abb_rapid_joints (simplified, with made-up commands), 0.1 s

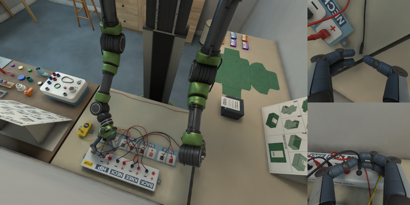R joints -3 -1 62 101 -44 -22, 595 -113 90, 96 10 -25, 12 -99 8, 2, tips 0 -10 129, 12 8 130, -12 11 131. L joints 5 10 69 -28 -108 -45, 460 302 44, 1 0 -100, -78 62 0, 17, tips 0 18 129, 12 -16 131, -12 -16 131. Torso joints 788. Base. Camera 664 124 810, -52 -10 -85, -28 96 6
T_ROB_R: MoveAbsJ [-2.8,-1.3,61.6,100.9,-43.8,-22.4], v10, fine, tool0;
T_ROB_R: g_MoveTo 2.3;
T_ROB_R: Set_thumb [0.0,-9.7,128.5];
T_ROB_R: Set_index [11.5,8.2,130.0];
T_ROB_R: Set_middle [-11.5,11.2,131.1];
T_ROB_L: MoveAbsJ [4.7,10.2,69.3,-27.8,-108.4,-45.0], v10, fine, tool0;
T_ROB_L: g_MoveTo 16.6;
T_ROB_L: Set_thumb [0.0,17.7,129.5];
T_ROB_L: Set_index [11.5,-15.9,131.0];
T_ROB_L: Set_middle [-11.5,-16.1,130.9];
Set_torso [788.2];
Set_base [0.0,0.0,0.0];

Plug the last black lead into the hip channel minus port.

T_ROB_R: MoveAbsJ [-2.8,-1.6,62.6,99.8,-43.8,-18.4], v50, fine, tool0;
T_ROB_R: g_MoveTo 0.0;
T_ROB_R: Set_thumb [0.0,-2.6,124.3];
T_ROB_R: Set_index [11.5,3.0,127.6];
T_ROB_R: Set_middle [-11.5,4.0,127.8];
T_ROB_L: g_MoveTo 16.8;
T_ROB_L: Set_thumb [0.0,18.4,129.8];
T_ROB_L: Set_index [11.5,-16.6,131.3];
T_ROB_L: Set_middle [-11.5,-16.8,131.2];
Set_base [0.0,0.1,0.0];
